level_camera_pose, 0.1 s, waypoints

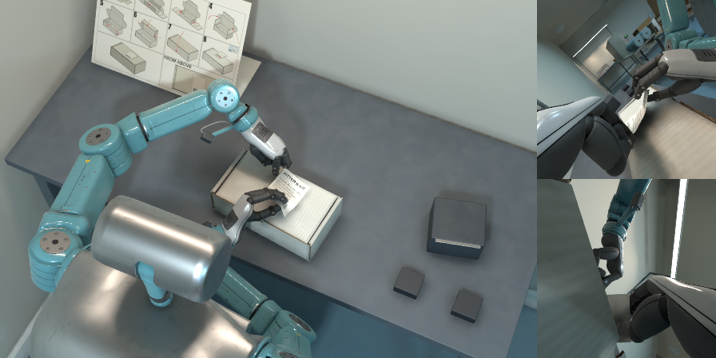R 3 1532 882, 91 22 34, 12 -95 29, 12, tips 15 33 124, 21 61 125, 4 60 126. L -6 1542 972, 17 98 -11, -83 21 52, 0, tips 21 -44 80, 17 -48 125, 6 -44 74. Base. Camera 2454, -1 85 52, 100 1 0
R501883470591522534512405529012t500500500i500500500m500500500 L499885493517598489417521552000t500500500i500500500m500500500 B500500500

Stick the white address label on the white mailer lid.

R501883470591523534513405529011 L506885488517598489417520552000t501500501i500499500m500500501
